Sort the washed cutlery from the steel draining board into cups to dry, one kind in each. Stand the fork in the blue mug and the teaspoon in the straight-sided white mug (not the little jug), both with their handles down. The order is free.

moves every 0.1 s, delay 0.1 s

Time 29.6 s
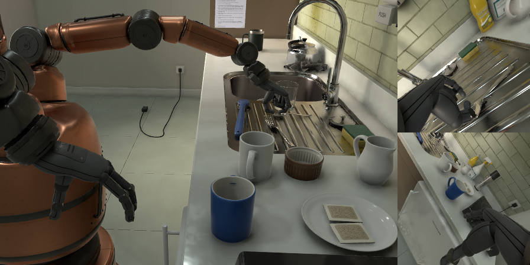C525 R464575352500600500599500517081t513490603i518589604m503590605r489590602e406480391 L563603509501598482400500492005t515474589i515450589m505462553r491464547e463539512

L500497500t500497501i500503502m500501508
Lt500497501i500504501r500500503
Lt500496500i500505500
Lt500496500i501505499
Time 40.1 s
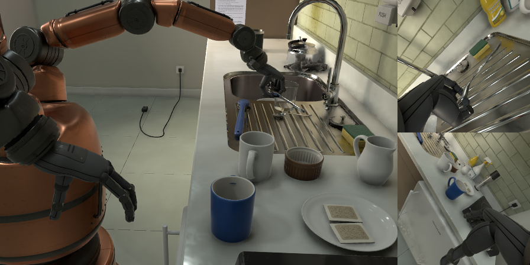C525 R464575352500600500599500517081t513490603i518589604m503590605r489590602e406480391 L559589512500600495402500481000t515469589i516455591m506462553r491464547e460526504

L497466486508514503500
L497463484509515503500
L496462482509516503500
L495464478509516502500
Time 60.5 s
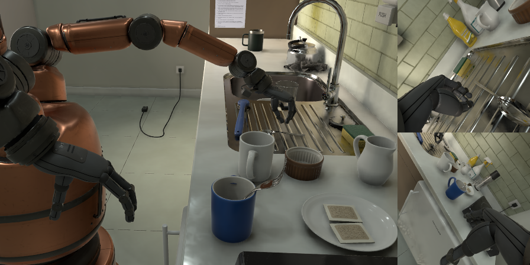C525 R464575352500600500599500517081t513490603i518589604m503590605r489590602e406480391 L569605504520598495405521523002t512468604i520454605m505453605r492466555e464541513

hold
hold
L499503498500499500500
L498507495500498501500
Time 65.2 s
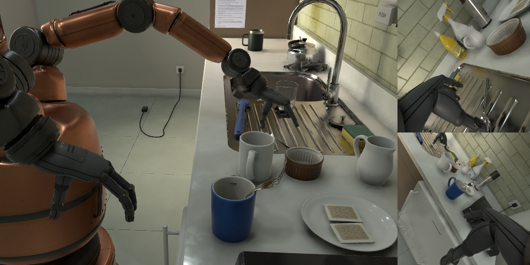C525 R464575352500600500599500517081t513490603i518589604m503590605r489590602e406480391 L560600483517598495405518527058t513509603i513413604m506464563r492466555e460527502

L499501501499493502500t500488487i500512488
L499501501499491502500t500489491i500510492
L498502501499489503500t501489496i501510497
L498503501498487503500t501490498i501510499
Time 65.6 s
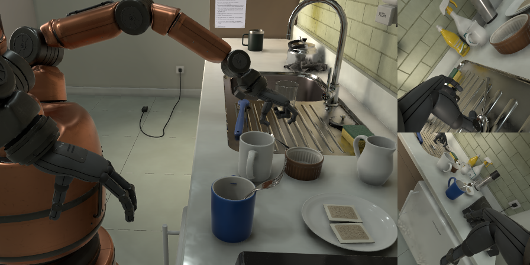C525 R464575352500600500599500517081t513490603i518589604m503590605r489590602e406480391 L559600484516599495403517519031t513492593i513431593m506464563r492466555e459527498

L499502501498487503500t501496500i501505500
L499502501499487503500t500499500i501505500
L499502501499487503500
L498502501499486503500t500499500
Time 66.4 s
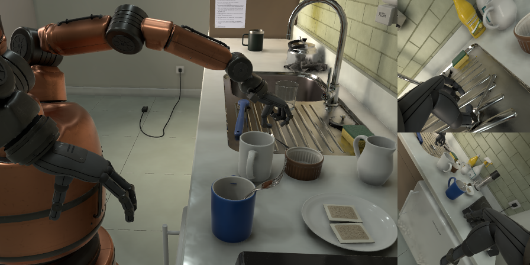C525 R464575352500600500599500517081t513490603i518589604m503590605r489590602e406480391 L558602484508600495403507477013t514480591i515443592m506464563r492466555e456535480

L498502501499487503500t500498499i500502499m500500499
L499502501498489503500t500499500i500498500m499500500
L500502502498490503500
L500501502499493502500m500500501
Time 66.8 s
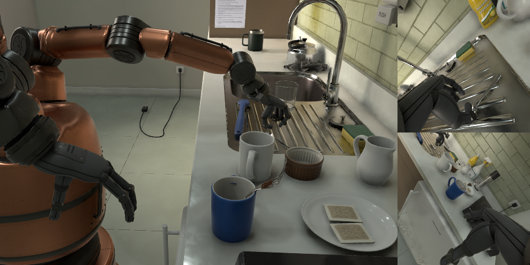C525 R464575351500600500599500517081t513490603i518589604m503590605r489590602e406480391 L557603485505600494409502459010t514477590i515445591m505464562r492466555e456541478

L499501500500495501500
hold
hold
hold
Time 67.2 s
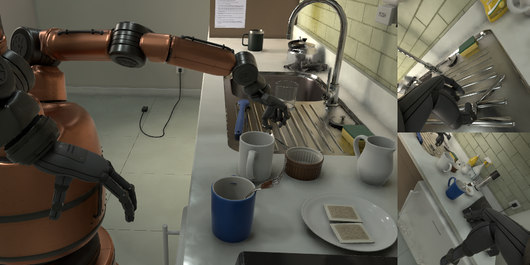C525 R464575352500600500599500517081t513490603i518589604m503590605r489590602e406480391 L557604485503600494413500451011t514478590i515443591m505464563r492466555e457544479

L499503500500499500500
L499507499500497500500t500497499i500502499m500500499r500500499
L499512499500497500500t500498500i500503500m500499500r499500500
L499515500500497500500i500502500m500500499r500500499
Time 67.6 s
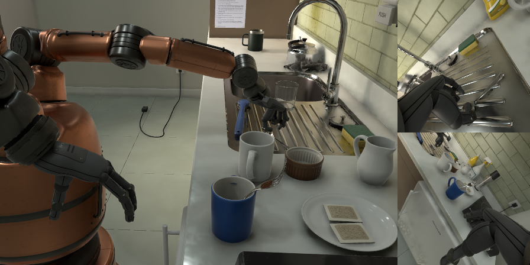C525 R464575352500600500599500517081t513490603i518589604m503590605r489590602e406480391 L557606485503600494414500449010t514477590i515444591m505464562r492466555e457545478

L499514500t500497499i500503499m500500497r500500498
L499511500t501500500i500501500m499500500r500500501
L500507500t500498499i500503499m500500499r500500499
L500504500t500501501i500500501m500500502r500500501
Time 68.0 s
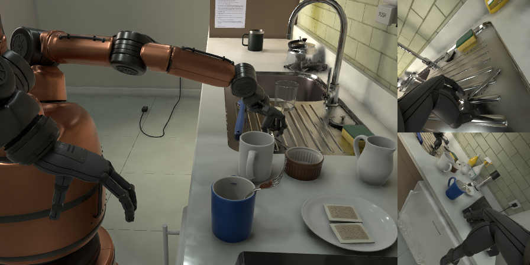C525 R464575352500600500599500517081t513490603i518589604m503590605r489590602e406480391 L557612485504600494415500447007t515475590i515446591m505463561r492466555e457549478

Li500499501r500500501
hold
Lt500496500i500504500
Li500505500
Lt500496500
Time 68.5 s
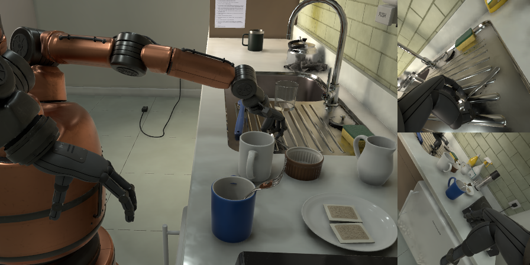C525 R464575352500600500599500517081t513490603i518589604m503590605r489590602e406480391 L557612485504600494415500448007t514475590i515446592m505464562r492466556e458550479

Li500505500
Li500505500
Lt500498500i501505500
Lt500497500i501505500
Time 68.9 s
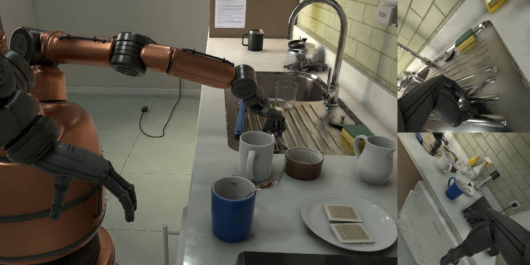C525 R464575352500600500599500517081t513490603i518589604m503590605r489590602e406480391 L557612485504600494415500448000t514471591i515453592m505464562r492466556e458550479

Lt500500499i500501500
Lt500498498i500502498m500500499r500500499
Lm500500497r500500497
Lt501496499i501504498
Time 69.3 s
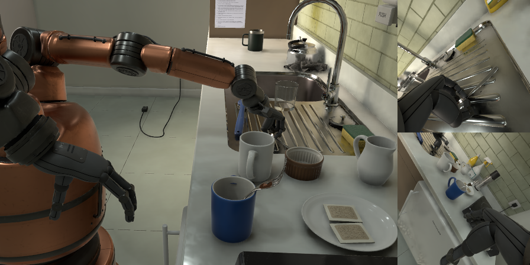C525 R464575352500600500599500517081t513490603i518589604m503590605r489590602e406480391 L557612485504600494415500448000t514470590i516455592m505464562r492466555e458550479

Lm500500497
Lm500500497r500500498
Lr500500498
Lt500496498i500504498m500500497r500500498
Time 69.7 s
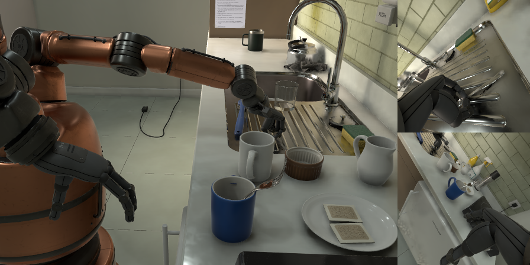C525 R464575352500600500599500517081t513490603i518589604m503590605r489590602e406480391 L557612485504600494415500448000t515469590i516456592m505463558r492466552e458550479

Lr500500498
L500498500m500500498r500499498
L499494500m500499498
L499489501
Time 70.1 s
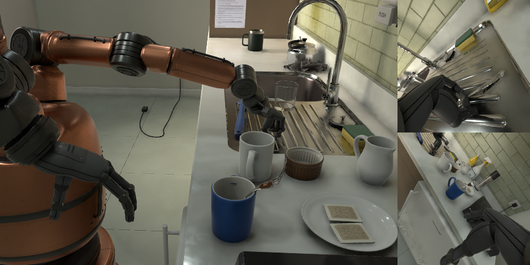C525 R464575352500600500599500517081t513490603i518589604m503590605r489590602e406480391 L557612485504600494415500448000t514469590i516456592m505463556r492466550e458550479

L498484501t501498500i500502499m500499500e496491494
L497479501m500500501
L497479500m500501502r500500501
L498484501
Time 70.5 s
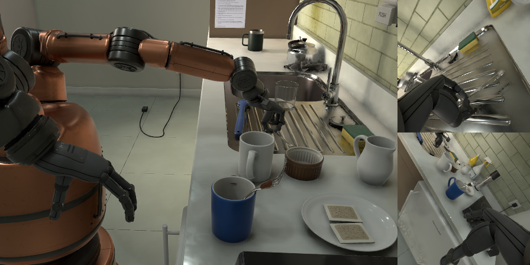C525 R464575352500600500599500517081t513490603i518589604m503590605r489590602e406480391 L556607485504600494415500448000t514469590i516456592m506462554r492465549e456545477

L499490501
hold
hold
hold
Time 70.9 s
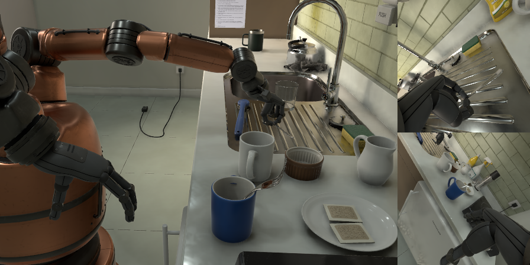C525 R464575352500600500599500517081t513490603i518589604m503590605r489590602e406480391 L556601485504600494415500448000t515469591i516455592m506463556r491465550e456542476

L500495500501501500500
L500490499502503501500
L499482496505507502500
L499475495507510502500
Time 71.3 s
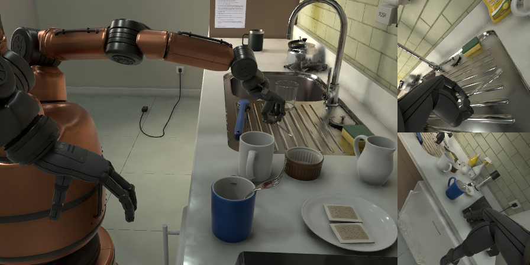C525 R464575352500600500599500517081t513490603i518589604m503590605r489590602e406480391 L556599485503600495414500449000t515469591i516455592m506463556r491465550e456541476

L499468494508512502500
L498465493509514503500
L498465491510515503500
L497466490510514503500
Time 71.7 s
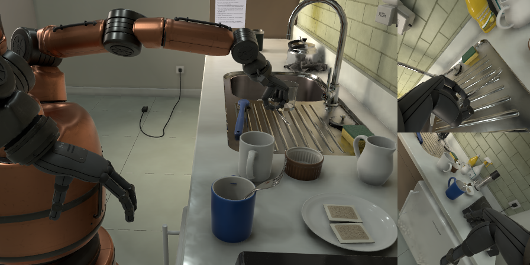C525 R464575352500600500599500517081t513490603i518589604m503590605r489590602e406480391 L555586483500600507406502466000t515469591i516455592m506463556r491465550e454535476

L497468489510514502500
L496471487510515501500
L495472485510515500500
L495474484510514500500
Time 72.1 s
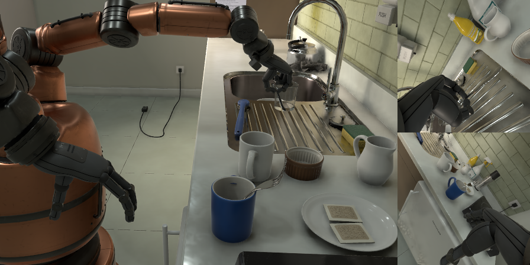C525 R464575352500600500599500517081t513490603i518589604m503590605r489590602e406480391 L554573478500597523401503487000t515469591i516455592m506463556r491465550e453529476

L495478484511514499500
L495482484511514499500
L494487483510514498500
L493491482510515497500e484491480
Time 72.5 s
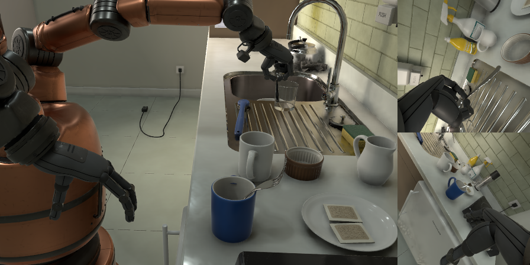C525 R464575352500600500599500517081t513490603i518589604m503590605r489590602e406480391 L552564473506593536400504507000t515469591i516455592m506463556r491465550e448524472

L493494482510515497500
L493496482510514497500
L493497482509514496500
L493496482509515496500
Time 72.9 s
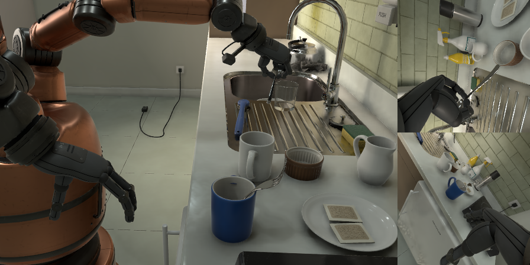C525 R464575351500600500599500517081t513490603i518589604m503590605r489590602e406480391 L550560465519586547405505529000t515469591i516455592m506463556r491465550e441520464

L492496482509515495500
L493496482509514494500
L493497482508514494500
L493497483508514494500
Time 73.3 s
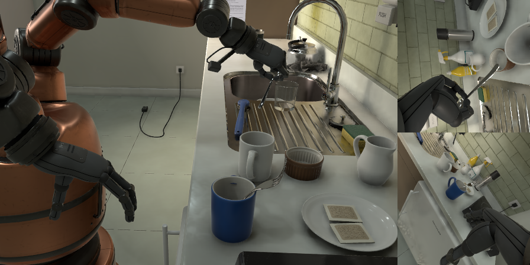C525 R464575352500600500599500517081t513490603i518589604m503590605r489590602e406480391 L547558458536577552414506550000t515469591i516455592m506463556r491465550e434516459

L493499484507514493500
L493500484507515493500
L493501485507515492500
L494501485506514492500
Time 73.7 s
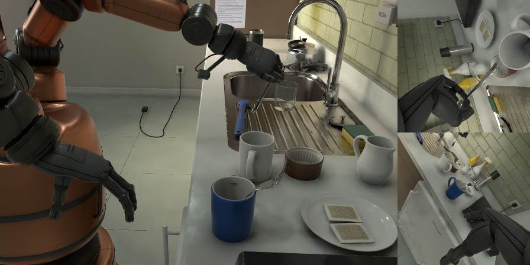C525 R464575352500600500599500517081t513490603i518589604m503590605r489590602e406480391 L545557449557565550429507571000t515469591i516455592m506463556r491465550e428510459

L494502486506514492500
L494503487506514491500
L494503487505515491500
L494502487504515491500
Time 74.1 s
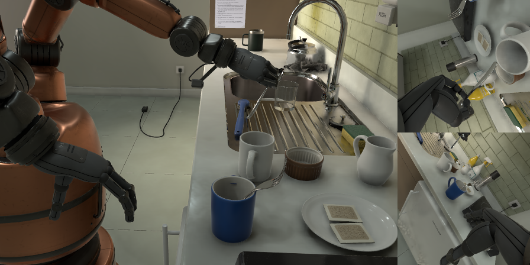C525 R464575352500600500599500517081t513490603i518589604m503590605r489590602e406480391 L543558443574552542447507585000t515469591i516455592m506463556r491465550e427505462

L495502489503514491500
L495503489503514491500
L495503490503513491500
L496502492502511492500
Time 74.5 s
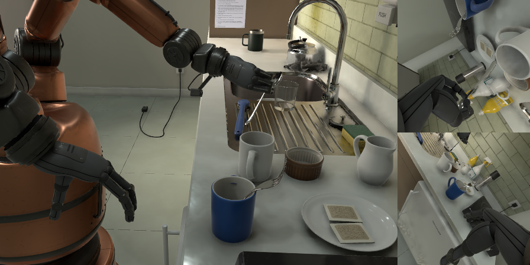C525 R464575352500600500599500517081t513490603i518589604m503590605r489590602e406480391 L541559437588539527468507594000t515469591i516455592m506463556r491465550e430502468

L497501494501508495500e508499510
L499500497501505497500e506499508
L499500499
L499501500500501500500
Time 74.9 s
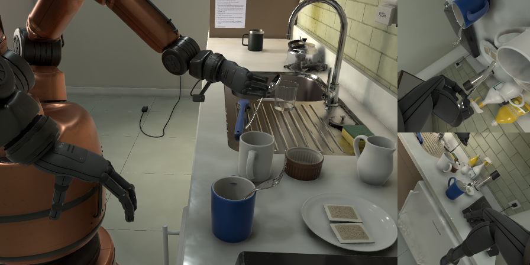C525 R464575352500600500599500517081t513490603i518589604m503590605r489590602e406479391 L540559434594530516481507598000t515469591i516455592m506463556r491465550e432502471

hold
hold
L500499500
hold
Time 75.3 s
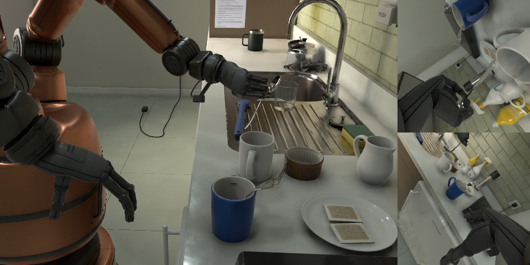C525 R464575352500600500599500517081t513490603i518589604m503590605r489590602e406479391 L540559434594530515482507598000t515469591i516455592m506463556r491465550e433502471

L500499500
L500498500
hold
hold
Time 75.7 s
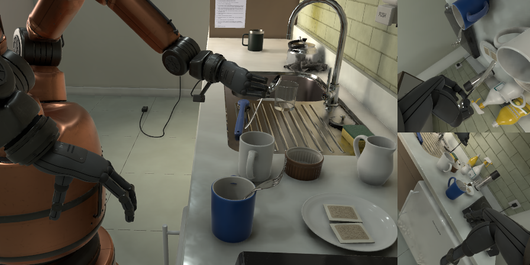C525 R464575352500600500599500517081t513490603i518589604m503590605r489590602e406479391 L540559434594530515482507598000t515469591i516455592m506463556r491465550e433502472

hold
L501500501501500497500
L502501501501500494500
L503503501502500491500
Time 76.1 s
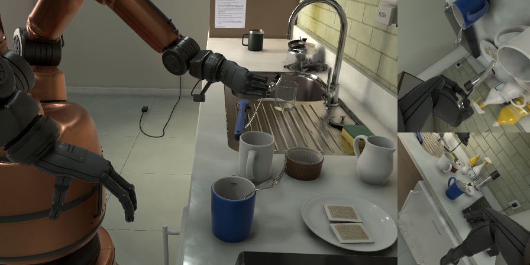C525 R464575352500600500599500517081t513490603i518589604m503590605r489590602e406479391 L540559434595528516482507598000t515469591i516455592m506463556r491465550e432502471

L504504502503500488500
L503509502503500489500
L501516501502500492500
L498522500501500495500
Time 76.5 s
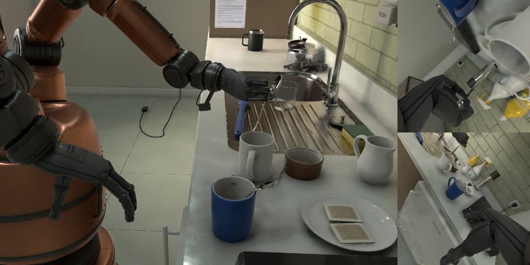C525 R464575352500600500599500517081t513490603i518589604m503590605r489590602e406479391 L541561434598513516483506598000t515469591i516455592m506463556r491465550e433507466

L496527500
L495529500
L495529500
L496526499
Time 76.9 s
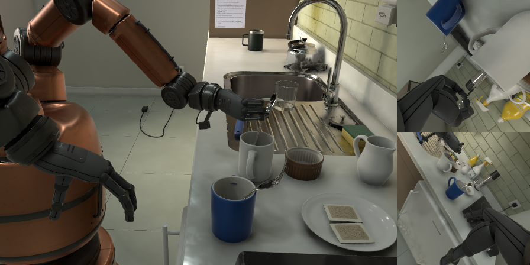C525 R464575352500600500599500517081t513490603i518589604m503590605r489590602e406479391 L540572434598509516483506598000t515469591i516455592m506463556r491465550e436515462

L496522499
L497516500
L498511501
L499506500
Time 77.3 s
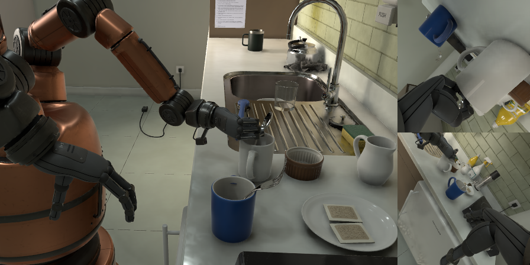C525 R464575352500600500599500517081t513490603i518589604m503590605r489590602e406479391 L539581434598509516483506598000t515469591i516455592m506463556r491465550e437521460

L499503500
hold
hold
L500500500
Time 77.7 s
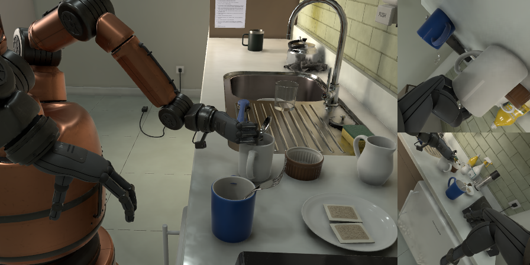C525 R464575352500600500599500517081t513490603i518589604m503590605r489590602e406479391 L538583434598509516483506598000t515469591i516455592m506463556r491465550e438522459

hold
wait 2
Lt500499499i500501499
Lt501500500i500501500
Lt500502500i500498500
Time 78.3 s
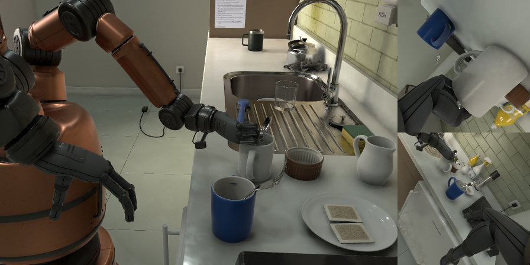C525 R464575352500600500599500517081t513490603i518589604m503590605r489590602e406479391 L538584434598509516483506598000t515470591i516455592m506463556r491465550e438523459

Lt500504500i499496500
Lt500509500i499489499m500500502r500500501
Lt500508500r500501503
Lt500503500i500494500r500501504
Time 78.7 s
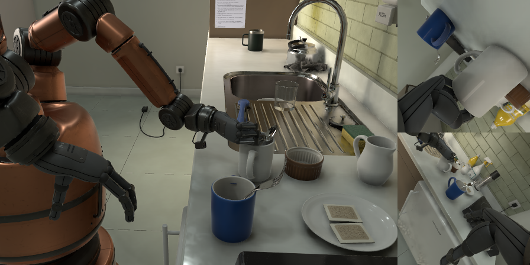C525 R464575352500600500599500517081t513490603i518589604m503590605r489590602e406479391 L538584434598509516483506598007t515475591i515448592m506463557r492465551e438523459

Li500499500m500500504r500501504
L498499500m500500504
L496497500
L492493499t499509500i499489500
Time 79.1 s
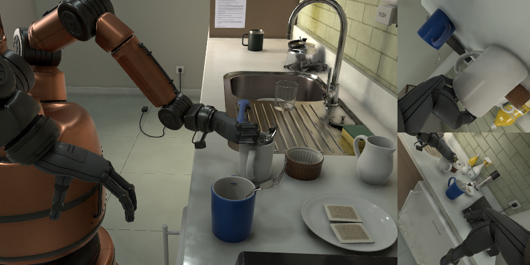C525 R464575352500600500599500517081t513490603i518589604m503590605r489590602e406479391 L538583434598509516483506598009t515477591i515445592m506464561r492467555e438522459

L487488498
L482482497t499509500i499491500
L479475496
L479472496
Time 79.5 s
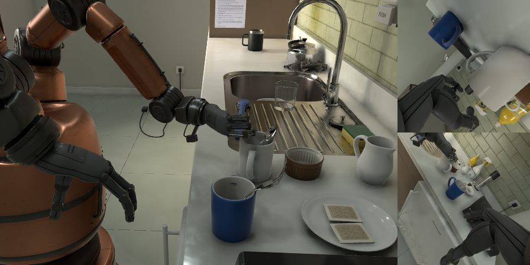C525 R464575352500600500599500517081t513490603i518589604m503590605r489590602e406479391 L532577433598509516483506598024t514486591i514435592m506463562r492467555e433517458

L481472497
L486476498
L491483499
L495491500
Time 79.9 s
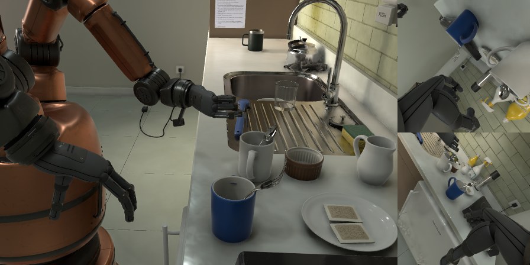C525 R464575352500600500599500517081t513490603i518589604m503590605r489590602e406479391 L524566431598509516483506598025t514487591i514435592m506463562r492467555e425506459

hold
hold
hold
hold
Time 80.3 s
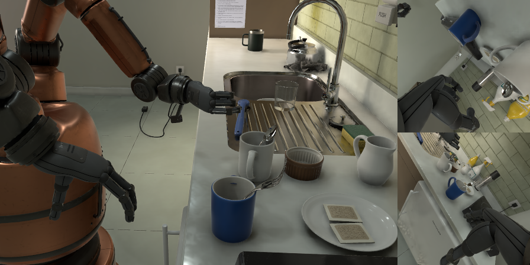C525 R464575352500600500599500517081t513490603i518589604m503590605r489590602e406479391 L524565431598509516483506598025t514487591i514435592m506463562r492467555e424504460

hold
hold
hold
hold
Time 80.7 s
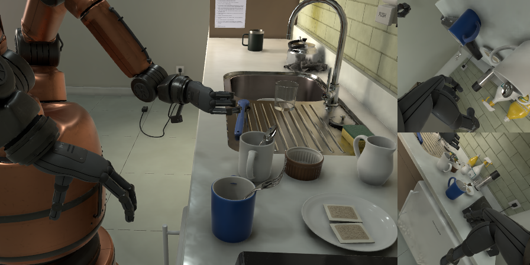C525 R464575352500600500599500517081t513490603i518589604m503590605r489590602e406479391 L524565431598509516483506598025t514487591i514435592m506463562r492467555e424504460

hold
hold
hold
hold
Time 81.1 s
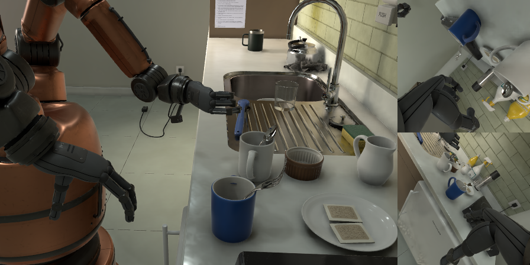C525 R464575352500600500599500517081t513490603i518589604m503590605r489590602e406479391 L524565431598509516483506598025t514487591i514435592m506463562r492467555e424504460

done
